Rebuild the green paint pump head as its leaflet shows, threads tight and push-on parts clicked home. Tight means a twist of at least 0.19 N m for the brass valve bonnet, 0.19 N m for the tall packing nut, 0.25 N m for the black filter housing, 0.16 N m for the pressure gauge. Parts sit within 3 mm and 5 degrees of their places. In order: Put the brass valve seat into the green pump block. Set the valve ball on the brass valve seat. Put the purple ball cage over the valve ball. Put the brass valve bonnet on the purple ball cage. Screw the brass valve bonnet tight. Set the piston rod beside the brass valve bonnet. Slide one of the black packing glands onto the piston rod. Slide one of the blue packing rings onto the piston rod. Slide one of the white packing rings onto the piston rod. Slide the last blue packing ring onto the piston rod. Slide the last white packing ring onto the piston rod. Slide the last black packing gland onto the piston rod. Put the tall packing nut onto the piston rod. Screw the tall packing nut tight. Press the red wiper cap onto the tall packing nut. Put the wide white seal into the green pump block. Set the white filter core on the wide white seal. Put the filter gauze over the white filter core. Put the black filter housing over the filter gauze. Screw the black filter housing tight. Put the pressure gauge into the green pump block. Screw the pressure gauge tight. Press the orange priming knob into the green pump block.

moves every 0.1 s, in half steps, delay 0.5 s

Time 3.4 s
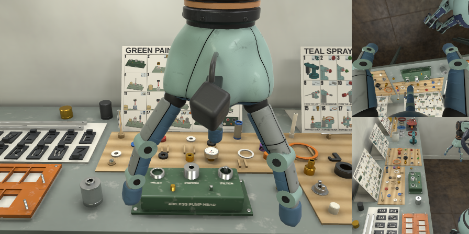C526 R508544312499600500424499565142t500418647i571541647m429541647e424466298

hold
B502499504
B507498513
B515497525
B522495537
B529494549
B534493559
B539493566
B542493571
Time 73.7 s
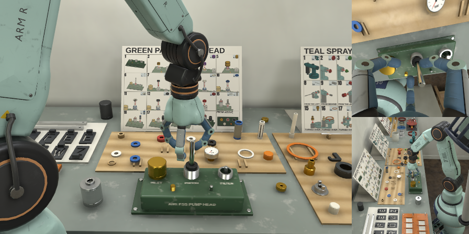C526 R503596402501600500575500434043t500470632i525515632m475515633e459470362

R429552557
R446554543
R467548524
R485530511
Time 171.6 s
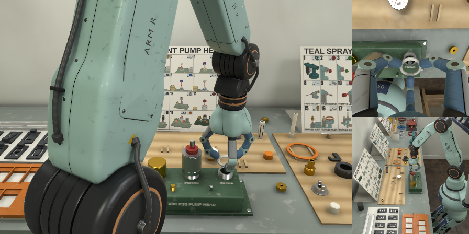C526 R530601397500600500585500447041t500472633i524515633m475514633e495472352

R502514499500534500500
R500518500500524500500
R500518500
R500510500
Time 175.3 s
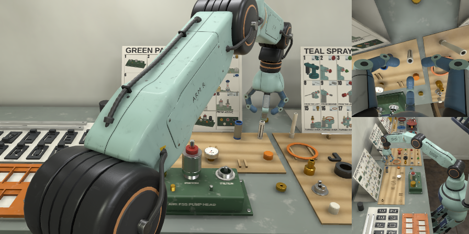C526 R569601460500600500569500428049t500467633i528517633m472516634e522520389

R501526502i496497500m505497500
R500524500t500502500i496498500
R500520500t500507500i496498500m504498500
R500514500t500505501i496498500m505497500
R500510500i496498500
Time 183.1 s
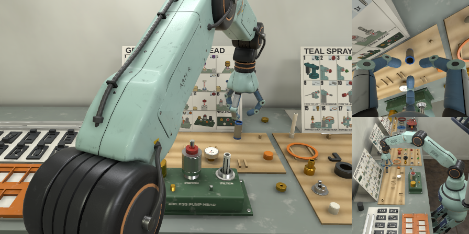C526 R551602460500600499550499413042t500471633i525514633m475515632e512509388

R500518500t500505500i495497499m504498500
R501536502
R499538503t500505500i495497500m504498500
R498528501t500503500i496498500m504498500
R499516498t500503500i496498500m504498500
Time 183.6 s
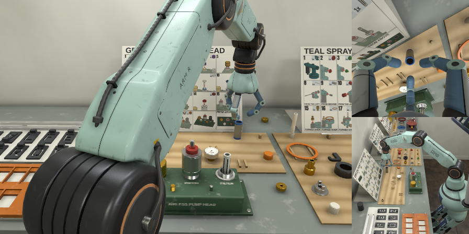C526 R551602460500600500550500413042t500471633i525514633m475515632e512509388

Ri496497500m504497500
R501502502t500503500i496497500m504497500
Rt500504500i496497500m504497500
Rt500504500i496498500m504498500
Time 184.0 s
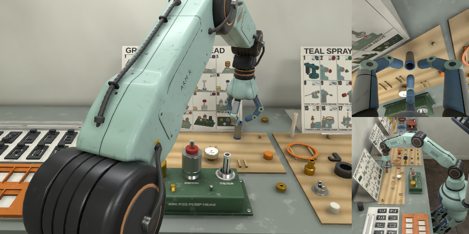C526 R551608460500600500550500413032t500476632i520512632m479513632e513512390

Rt500499500i499500500m501500500
Rt500501498i496498497m504498497
R500502500t500504496i492496494m507496494
Rt500506496i491495493m509495494
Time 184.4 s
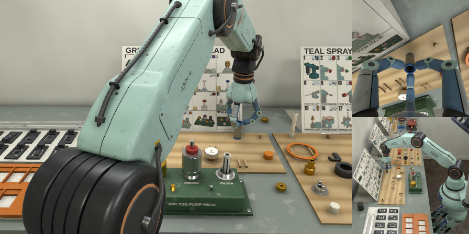C526 R551610460500600500550500413023t500479633i516509633m483510632e513512390

Ri492495495m508495495
Ri493496496
hold
R500496500
R500472500
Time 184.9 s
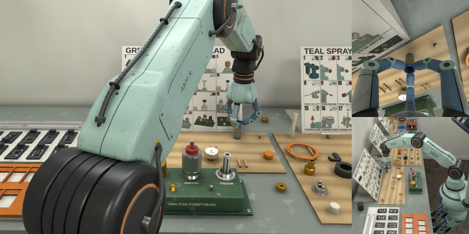C526 R551610460500600500550500413020t500480632i514508632m485509632e513512390

R499446494
R490434467
R478436439
R472444419
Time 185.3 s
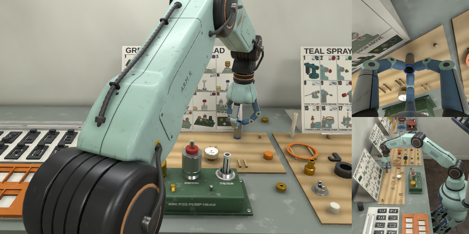C526 R551610460500600500550500413019t500480632i514508631m485509631e513512390

R469454411
R469456407
R469458407
R469458407
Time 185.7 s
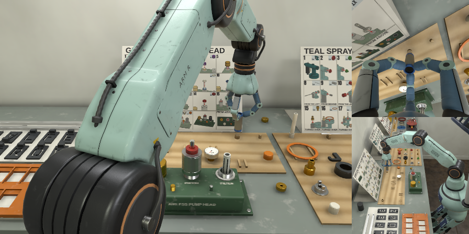C526 R550601457500600500550500413019t500480631i514508631m485509631e511505386

R469460407498500501500
R467460408
R467460408
R468462405
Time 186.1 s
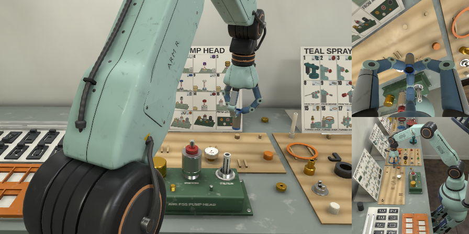C526 R544589439501600501550500413019t500480631i514508631m485509631e504487372

R470468409
R477490428
R483512452
R491514477
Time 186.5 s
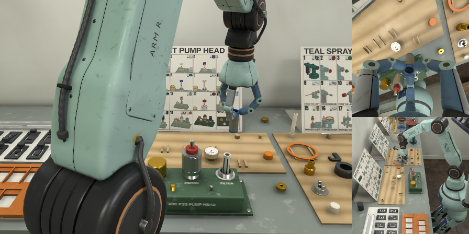C526 R536579416501600501550501413019t500480631i514508631m485509631e493471350

hold
hold
hold
Ri493496496m507494495
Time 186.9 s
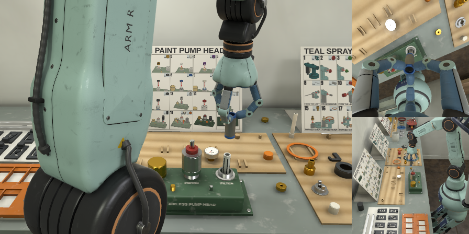C526 R531575399500600501550501413019t500480631i514508631m485509631e486466338

hold
hold
R502520499501500502500
R503538498502502503500
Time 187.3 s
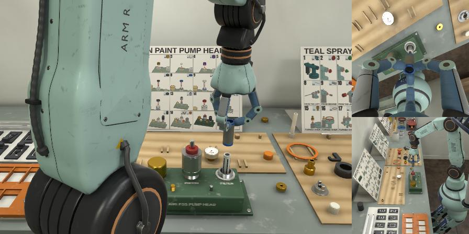C526 R530576397500600500550500413019t500480631i514508631m485509631e486466338

R503536498499508503500
R500522500500516500500
R498512501500524500500
R499506498500528500500
